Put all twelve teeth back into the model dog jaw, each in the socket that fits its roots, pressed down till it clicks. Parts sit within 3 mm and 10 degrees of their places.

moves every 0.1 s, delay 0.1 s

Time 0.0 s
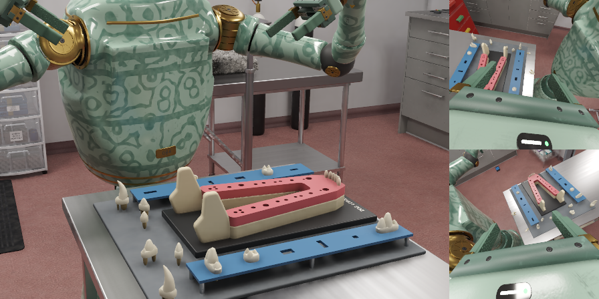C519 R423542543580559512514503401110e351576543 L530547583424554464463509592110e573573649

hold
B499500503
B495500511
R500499501 B490500522
L499499502 B485499533
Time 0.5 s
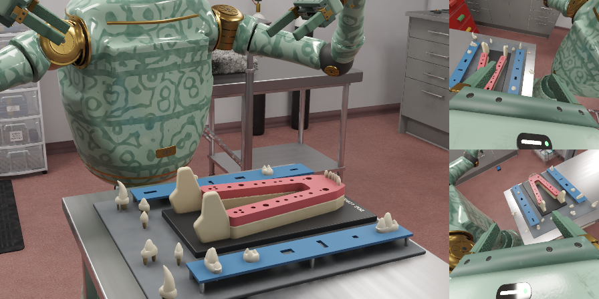C519 R424542544579559514516503401110e352576542 L530547585425554463461508592110e573573652

B481499543
R499500501 B477499552
B474498560
B470497568
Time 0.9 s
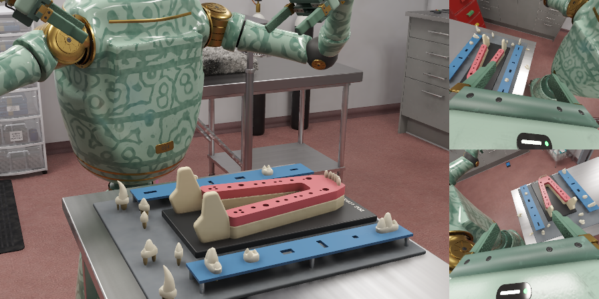C519 R433542549577559525529503404110e360575538 L532547604430554453449508586110e567573673

B468497573
B465497579
B464497582
B464497582
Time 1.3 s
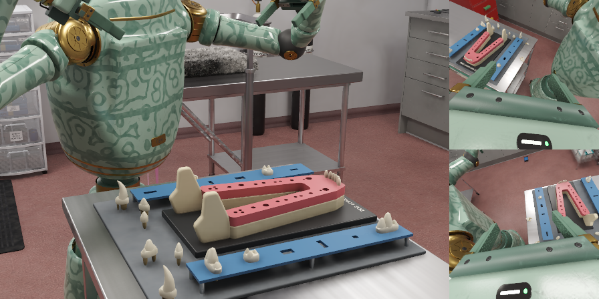C519 R445542560570559541549503413110e376576534 L530547636442554439431509572110e549573709

B464497583
B465497580
B466497577
B468497573
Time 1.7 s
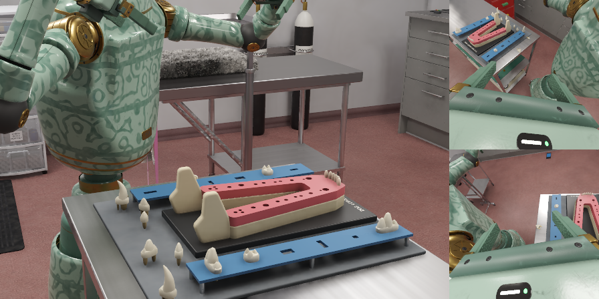C519 R455542574558559556568503427110e394576532 L520547668458554427416509554110e522573744

B471498566
B474498559
B478499550
B482499540
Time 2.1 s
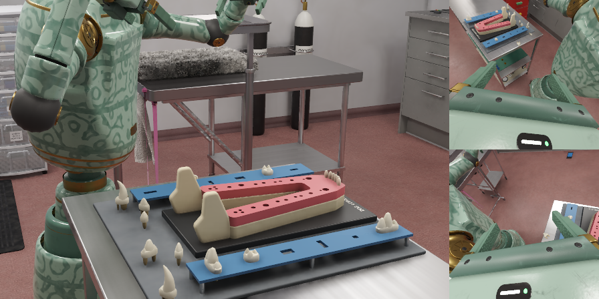C519 R461542587547559566580503441110e410576535 L507547691473554420408509538110e493573767

B487499530
B492499519
hold
L501500500
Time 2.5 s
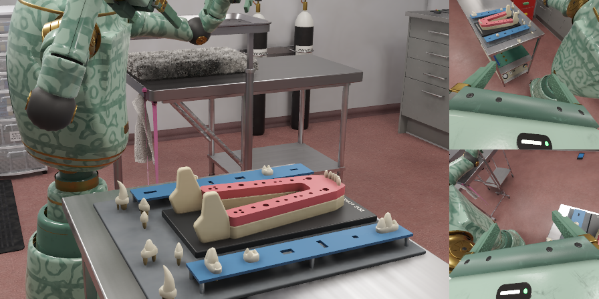C519 R462542592541559569585503447110e417576537 L500547700479554418405509530110e478573776

hold
hold
hold
R497506492499504501460
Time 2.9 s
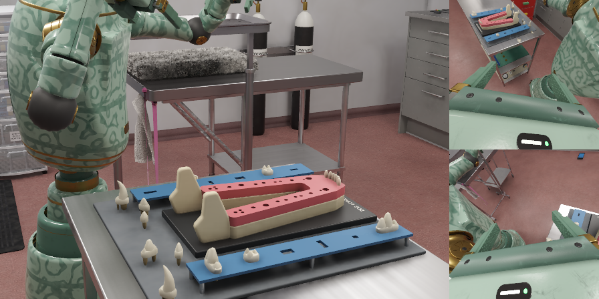C519 R462542592542559569585503447110e417576537 L501547700479554419405509530110e478573776

R495515482498510501460
R493526471496516502460
R491535463495520503460
R490542458495522505467
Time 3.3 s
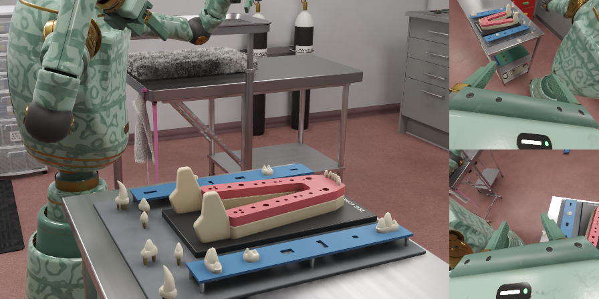C519 R460550584551562559575502434053e414582539 L501547700479554419405509530110e478573776

R489546456495523505500e448531518
R489549457495523505500e443528523
R488550458495523506500e442523528
R489550459496522506500e449520531
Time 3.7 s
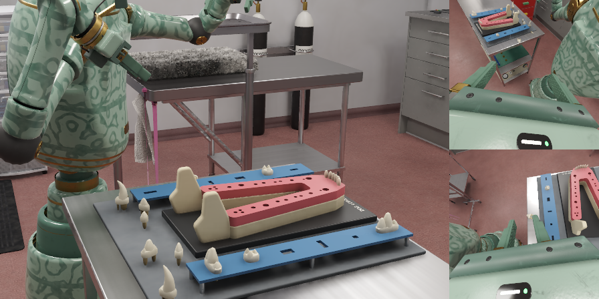C519 R456569566562569537550502413035e395596547 L501547700479554419405509530110e478573776

R490553460497521506500e457520534
R491554462497520506500e468521534
R492553463497520506500
R492550466498519505500
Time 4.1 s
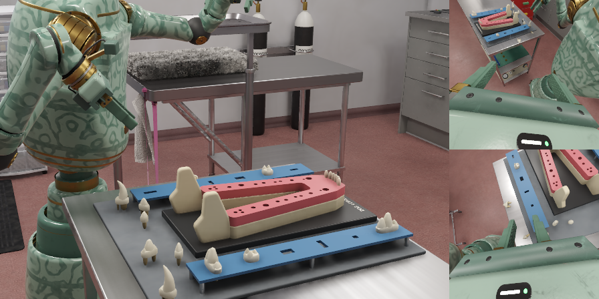C519 R451591549564575515522501402035e378605560 L501547700479554419405509530110e478573776

R493545471499516505500
R494535478499512504500
R497524485499508503500e492503511
R498512493499505501500e493500507
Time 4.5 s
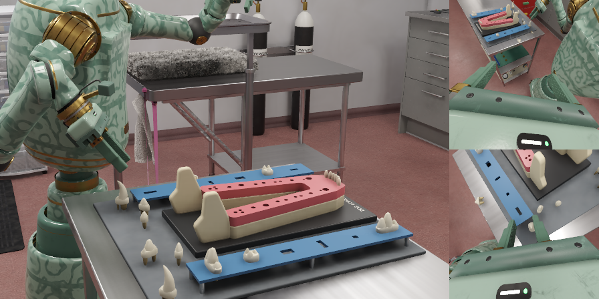C519 R448607538561579501501501400035e372611571 L501547700479554419405509530110e478573776

R499504498
hold
hold
hold
hold
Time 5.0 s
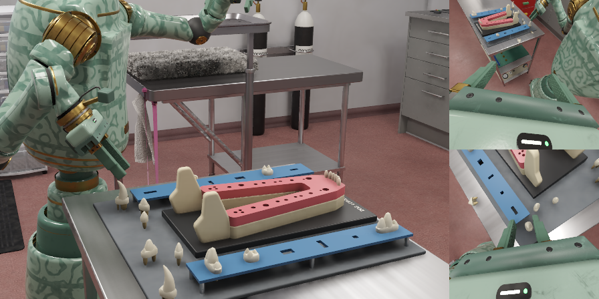C519 R448610537560580499498500400035e370611573 L501547700479554419405509530110e478572776

R500507499500493500500
R499515498500486500500
R499521498500488500500
R499522499500494500500
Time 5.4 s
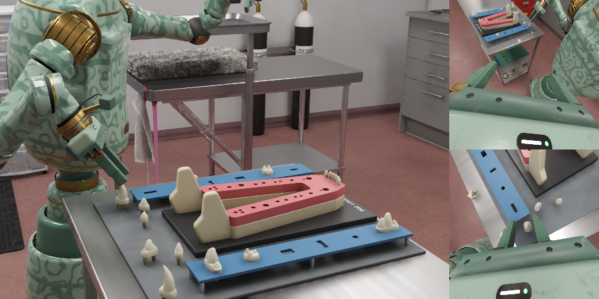C519 R448614537560580506510500401035e369610572 L501547700479554419405509530110e478572776

R500521501
R500516501
R500511500500500500500
R500507500e503504504
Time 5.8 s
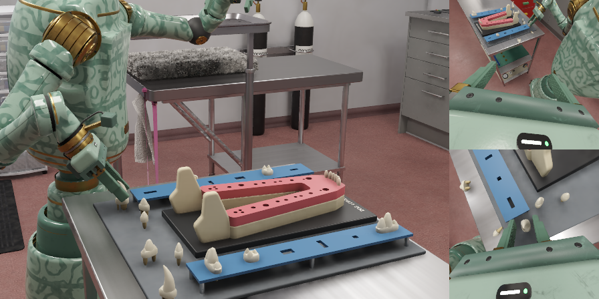C519 R448622537560580508513500401035e369612576 L501547700479554419405509530110e478572776

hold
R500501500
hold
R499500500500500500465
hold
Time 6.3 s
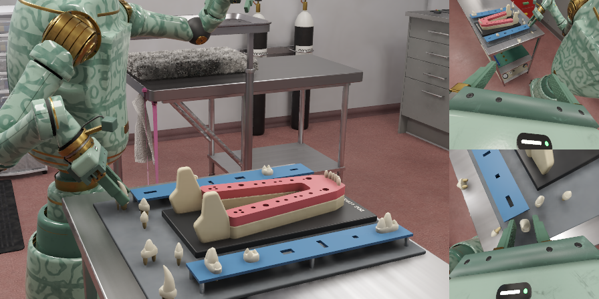C519 R448623537560580508513500401035e369613577 L501547700479554419405509530110e478572776

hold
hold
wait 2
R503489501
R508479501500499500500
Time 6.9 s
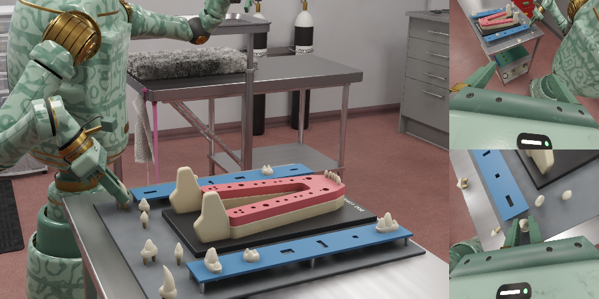C519 R448623537560580508513500401018e369613577 L501547700479554419405509530110e477572776

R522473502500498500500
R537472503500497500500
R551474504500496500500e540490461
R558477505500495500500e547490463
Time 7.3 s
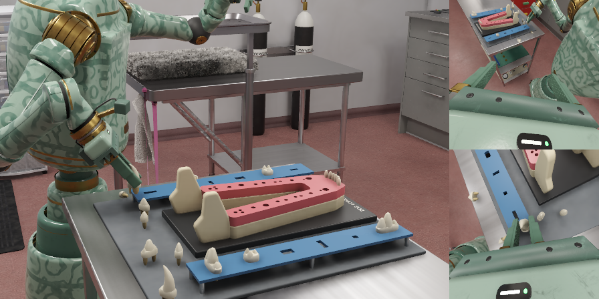C519 R457613537559580510516500401019e375609566 L500547700479554419405509530110e477572776

R561479506500495499500e550486465
R561480506499495499500e549482469
R562486506499494499500e550482475
R563493505499494499500e550482482
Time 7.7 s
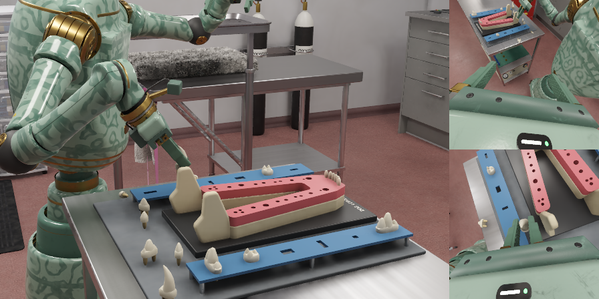C519 R482605540558580514523501403018e395603551 L501547700479554419405509530110e478573776

R564498506500495499500e551484488
R565500506500495499500e553484493
R566501507500494498500e555485499
R566501506499494498500e558487506
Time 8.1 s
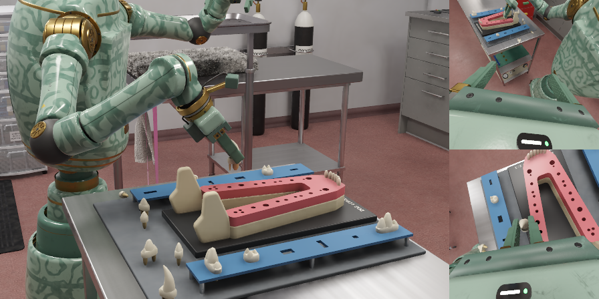C519 R509604542556581519531501405018e417595545 L501547700479554419405509530110e478573776

R562501506499495498500
R556502506499495499500e551485512
R543502505e538486511
R529502504499498499500
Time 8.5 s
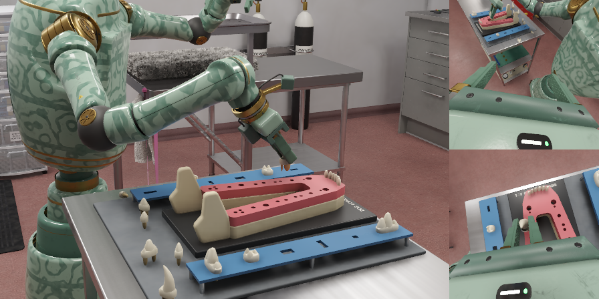C519 R534606544555580523538501408018e440588548 L501547700479554419405509530110e478573776

R515501503
R505501502500499499500
hold
hold
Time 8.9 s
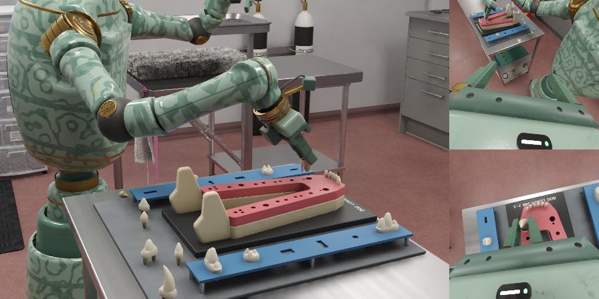C519 R542607544555580524540500408018e447586551 L501547700479554419405509530110e478573776

hold
R501501500
R502504500500501500500
R502505500
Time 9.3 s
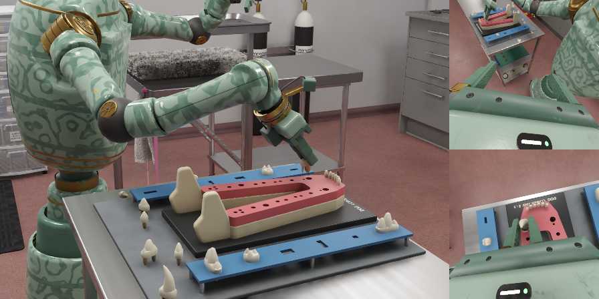C519 R542607544555580524540500408018e447586551 L501547700479554419405509530110e478573776

R501505500
R500505500
R499505500
R499505500
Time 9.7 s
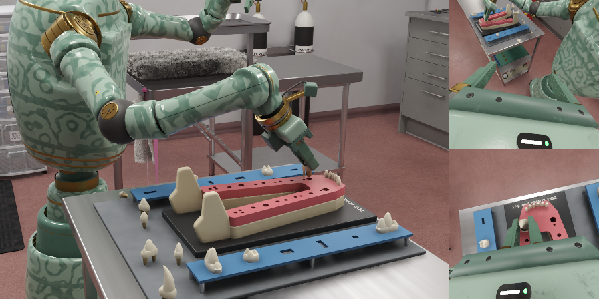C519 R543610544555580524539500408018e447587551 L501547700479554419405509530110e478573776

R500505500
R500505501
R500505501
R499505500
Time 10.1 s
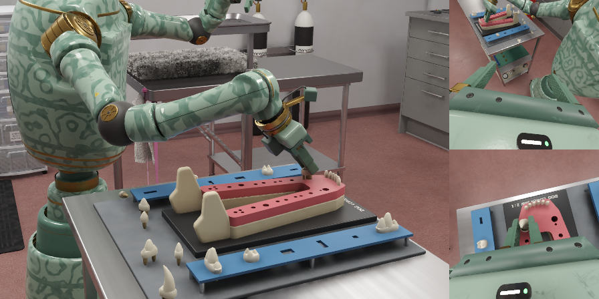C519 R543612544555580524539500408018e447588552 L501547700479554419405509530110e478573776

R499506500
R500506500
R500505501
R499506500
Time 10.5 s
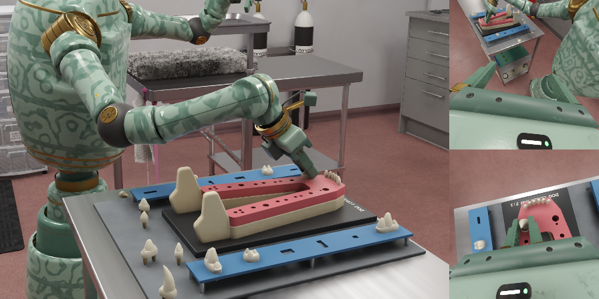C519 R543614544555580524539500408018e446589552 L501547700479554419405509530110e478573776

R499509500
R500511500
R500513501
R500515501
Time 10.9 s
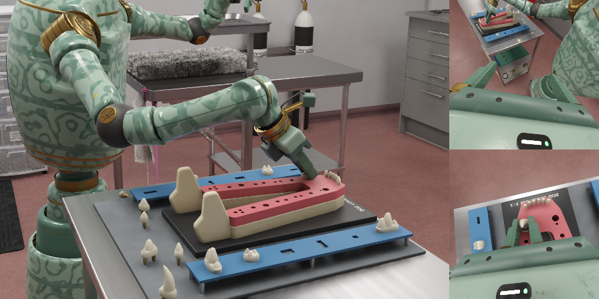C519 R543614544556579524539500408018e446589552 L500547700479554418405509530110e478573776

R500517501
R501501500500500501500
R500501500
hold
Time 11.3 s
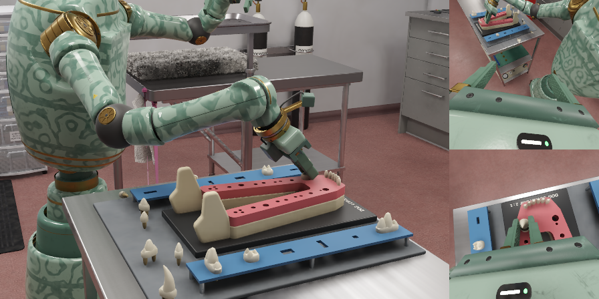C519 R543614544557579524539500408018e446590552 L501547700479554419405509530110e478573776

hold
hold
hold
R500501501500500502500
R499501501500500502510
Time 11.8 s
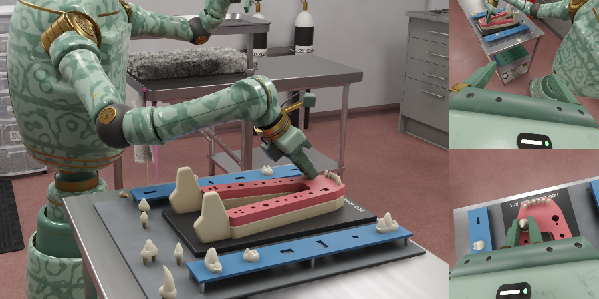C519 R543614544556579524539500408018e446589552 L501547700479554419405509530110e478573776

R499500501500499501509
hold
hold
hold
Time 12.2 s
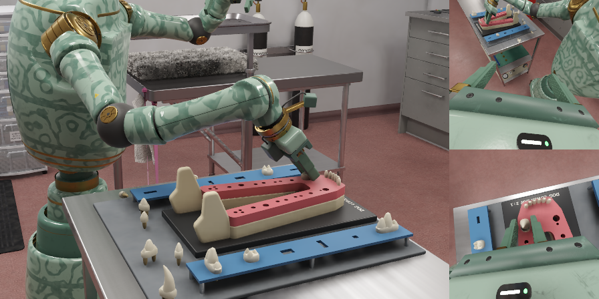C519 R543615544555580524540500408027e446589552 L501547700479554419405509530110e478573776

hold
R500498500
R500489500
R499479500
R495470502498497504500
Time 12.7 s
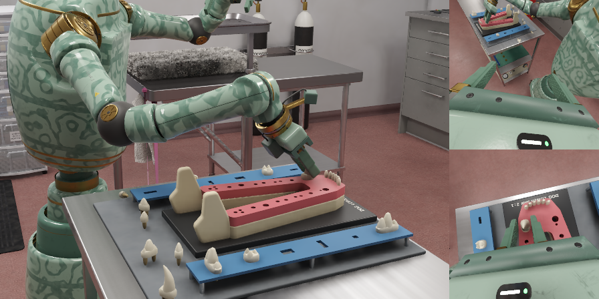C519 R543612544555580524540500408027e447588552 L501547700479554419405509530110e478573776

R490468505495493509519
R485476508492489514500
R479489510489485518500
R475498512487482519500e509470497
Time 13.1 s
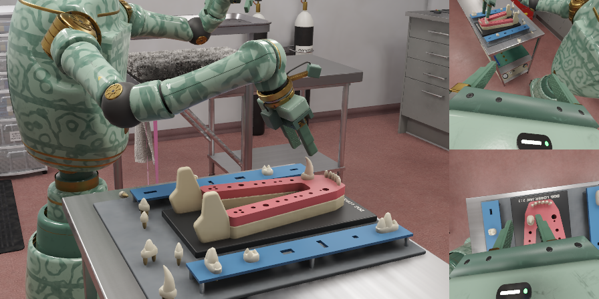C519 R538601547540589523550500414046e450577549 L501547700479554419405509530110e478572776

R473502513485481520500e507471498
R472507514484481519500e505476499
R471511515483482518500e504480499
R469513516481481517500e499479497
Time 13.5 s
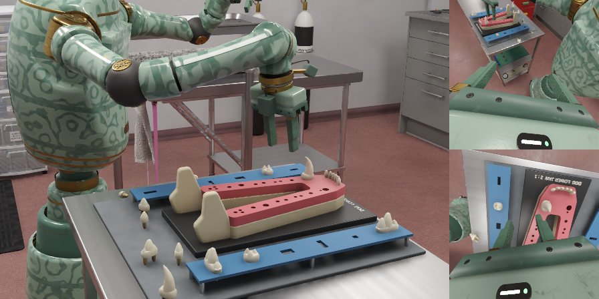C519 R528603553510599509572500431046e453566548 L501547700479554419405509530110e478572776

R468514517480481515500e499479497
R465515519480481514500e499480498
R463516520479482512500e501482500
R460518522478481511500e503482502
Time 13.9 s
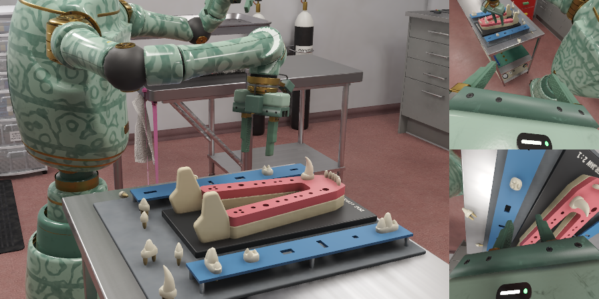C519 R514609561490598480588500453046e452558547 L501547700479554419405509531110e478572776

R457519524478481509500e505481504
R453521526478482507500e511480509
R451521527480484505500e517484514
R453521526483486504500e522490518
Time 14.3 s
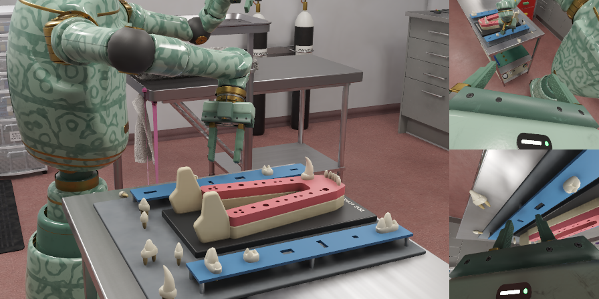C519 R496617571488584447598500478046e454550548 L501547700479554419405509531110e477572776

R458519524487489503500e524497521
R467515519492493502500e520501518
R478511514496496501500e515502514
R488507508498498500500
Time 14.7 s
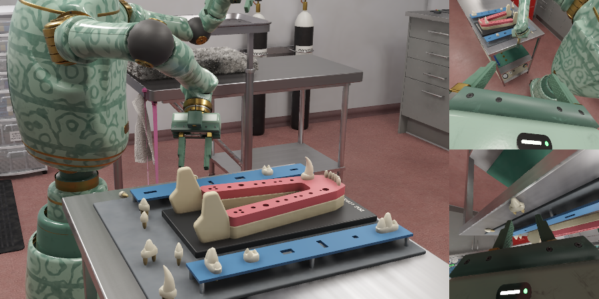C519 R481624579494573432600501492046e463548556 L501547700479554419405509531110e478572776

hold
hold
hold
R501504500500500499497
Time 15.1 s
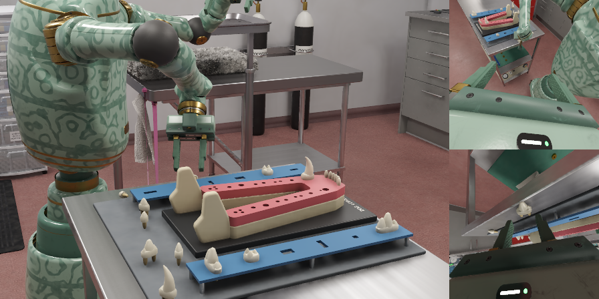C519 R479625581495573431600500493046e465548558 L501547700479554419405509530110e478573776

R503508500499501498500
R503510500499501498500
R501511500
R500508500
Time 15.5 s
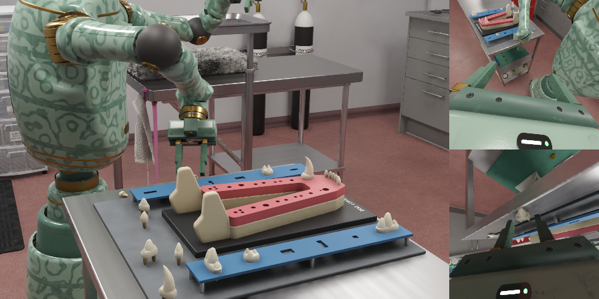C519 R480628581496572431600498492043e466550559 L501547700479554419405509530110e478573776

R500505500
R500503500
hold
hold
R499501500500500499460
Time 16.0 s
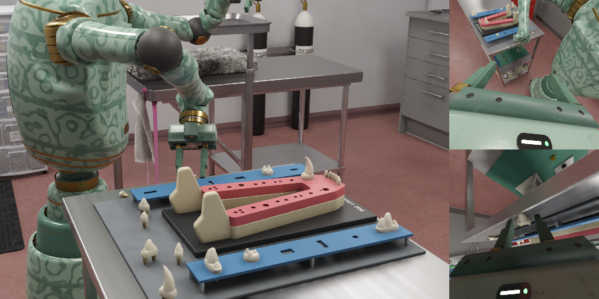C519 R480630581496572430600498492043e467552559 L501547700479554419405509530110e478573776

R499501500500500499460
R500501500501500499460
hold
hold
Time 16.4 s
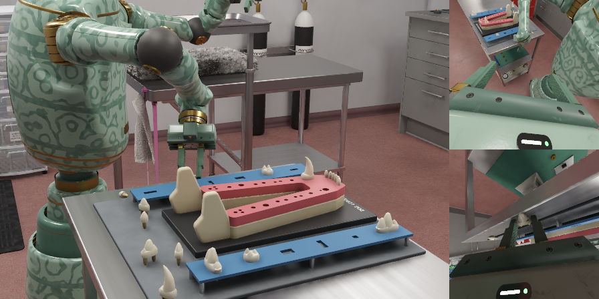C519 R480630581496572430600498492029e467552559 L500547700479554419405509530110e478573776

hold
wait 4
R500492500
R500481500
R499468499499500500500
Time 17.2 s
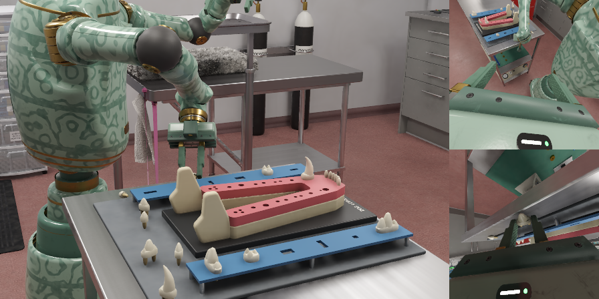C519 R480628581497572431600497492029e467551559 L501547700479554419405509530110e478573776

R499457499
R499449499e489459499
R499446499
R499448499
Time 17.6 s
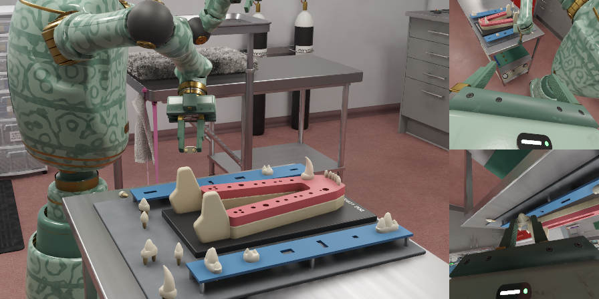C519 R480610581497572431600497493029e463539558 L501547700479554418405509530110e478572776

R499456500
R500467500
R500477500
R500488499499501500500
